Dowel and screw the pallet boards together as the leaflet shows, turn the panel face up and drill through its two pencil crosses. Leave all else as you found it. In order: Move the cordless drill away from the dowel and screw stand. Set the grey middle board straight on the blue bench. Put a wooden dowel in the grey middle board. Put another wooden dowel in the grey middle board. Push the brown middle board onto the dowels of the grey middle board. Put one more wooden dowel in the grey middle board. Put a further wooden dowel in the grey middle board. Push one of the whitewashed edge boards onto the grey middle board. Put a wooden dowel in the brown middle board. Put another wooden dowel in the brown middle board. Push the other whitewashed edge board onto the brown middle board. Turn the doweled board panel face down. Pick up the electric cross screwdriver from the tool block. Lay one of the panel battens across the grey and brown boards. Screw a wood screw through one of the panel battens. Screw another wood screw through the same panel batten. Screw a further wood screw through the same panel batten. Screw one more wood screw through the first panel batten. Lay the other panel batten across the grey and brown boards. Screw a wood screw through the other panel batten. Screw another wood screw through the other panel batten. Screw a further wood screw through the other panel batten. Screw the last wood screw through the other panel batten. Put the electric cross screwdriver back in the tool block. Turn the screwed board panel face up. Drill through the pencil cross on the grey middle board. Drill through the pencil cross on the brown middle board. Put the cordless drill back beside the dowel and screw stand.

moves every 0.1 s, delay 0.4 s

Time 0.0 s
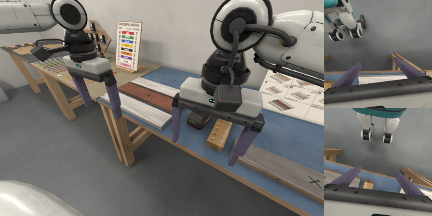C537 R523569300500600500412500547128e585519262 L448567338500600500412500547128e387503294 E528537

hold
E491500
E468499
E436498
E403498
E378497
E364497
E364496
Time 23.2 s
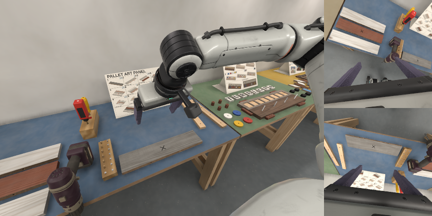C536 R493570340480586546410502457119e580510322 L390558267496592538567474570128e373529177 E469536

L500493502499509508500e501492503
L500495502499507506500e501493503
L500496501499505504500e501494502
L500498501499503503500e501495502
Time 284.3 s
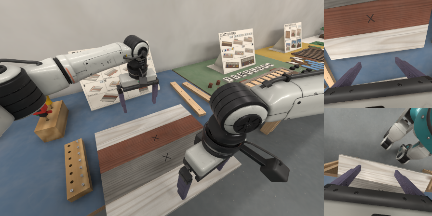C540 R526597288500600501415500448128e600517287 L473593366492598516411500454128e427531301 E500540

L499516503
L499531505
L500533504500501499500
L500527502
L500521500500500500500
L501516498
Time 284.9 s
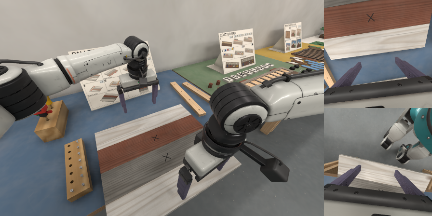C540 R526597288500600501415500448128e600517287 L473596367492598516411500454128e427533301 E500540

L504509493500499500500
L506503489500498500500
L509501485500497500500
L510501484499496499500
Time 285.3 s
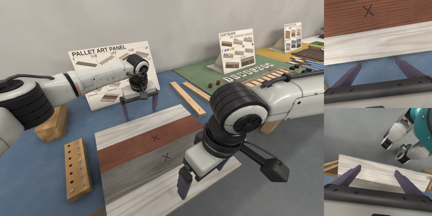C540 R526597288500600501415500448128e600517287 L473608368492598516411500454128e428539301 E500540

L507501489499497499500
L504499495
L503491497
L502481498
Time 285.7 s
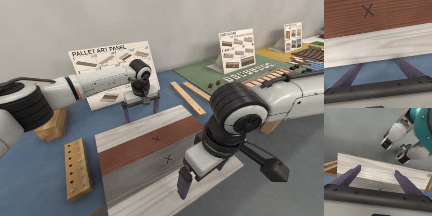C540 R526597288500600501415500448128e600517286 L475610364491598516412500452128e427540301 E500540

L500472500
L499470502
L499481502
hold
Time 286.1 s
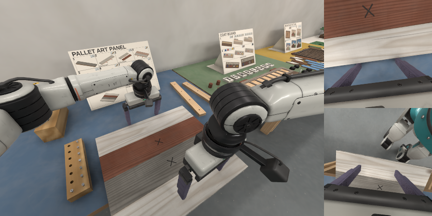C540 R526597288500600500415500448128e600517286 L476610362491598516413500451128e426539301 E500540

hold
hold
B498500504
B491500515
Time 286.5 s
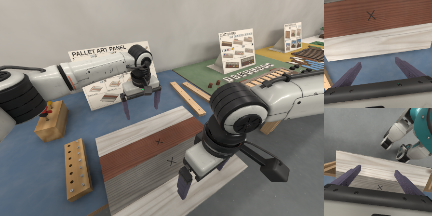C540 R526597288500600501415500448128e600517287 L476599362492598515413501450128e426534301 E500540

B480499531
R499499499 B470499547
R499499499 L498499499 B463498558
B459498564
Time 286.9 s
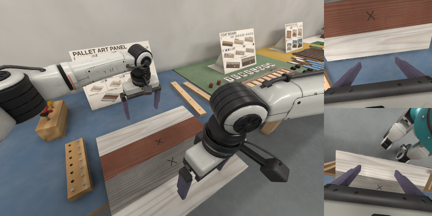C540 R526597288500600500415500448128e600517286 L476599362492599515413500450128e426534301 E500540

B458498567
R500500500 L501499499 B460497565
B464497558
B470498548
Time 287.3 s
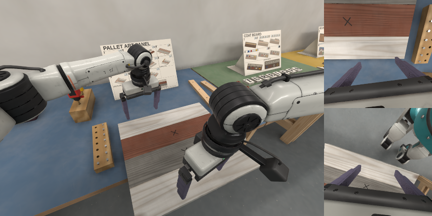C540 R526597288500600500415500448128e602517286 L475599362492598515413500450128e428534305 E500540

B478500534
B489500518
L501501501 B494500505
R502501501 L502501502 B487500500
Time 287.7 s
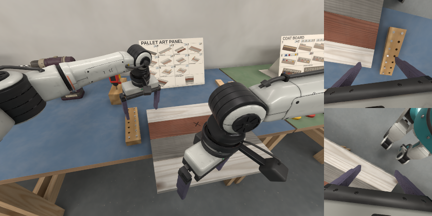C540 R526597288500600501415501448128e601517287 L476598362492598515413501450128e427534304 E500540

R501500499 B473500500
B459500502
B448500503
L500500499 B442500503
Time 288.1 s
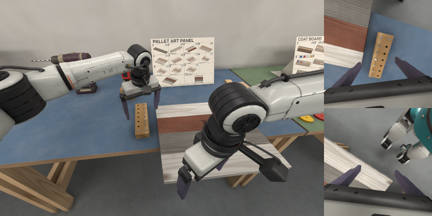C540 R526597288500600500415500448128e599517287 L476599362492599515413500450128e425534301 E500540

B441500503
B445500502
B452500502
B462500502
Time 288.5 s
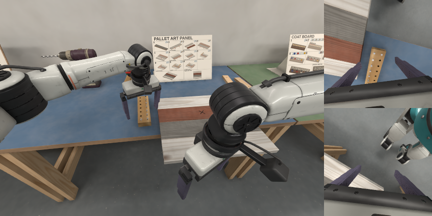C540 R526597288500600500415500448128e600517286 L476599362492599515413500450128e426534301 E500540

B475500501
B490500500
hold
hold
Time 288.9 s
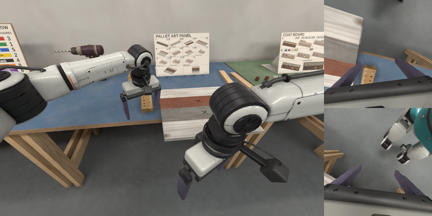C540 R526597288500600501415501448128e600517287 L476598362492598515413500450128e426534301 E500540

hold
hold
hold
hold
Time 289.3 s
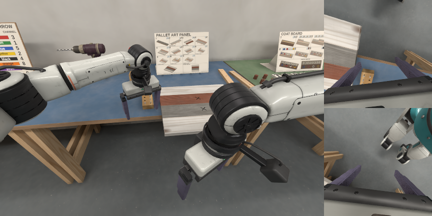C540 R526597288500600501415501448128e600517287 L476599362492598515413500450128e426534301 E500540

R510499508499492499460 L481495499
R521499516498484497460 L462490499
R524499518498482497460 L454490500
R524499518499482496460 L455493500
R524499518500483496460 L455495501
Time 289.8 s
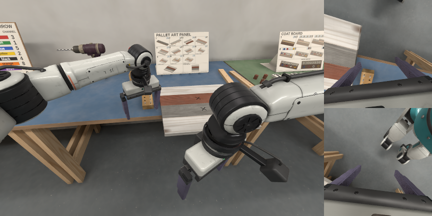C540 R526597288500600501415500448128e600517287 L476599362492598515413500450128e426534301 E500540

R524499519501483496468 L454497501
R524499519501482495500 L454498500
R524499519501482494500 L458498500
R524500518501482494500e506497494 L474499500
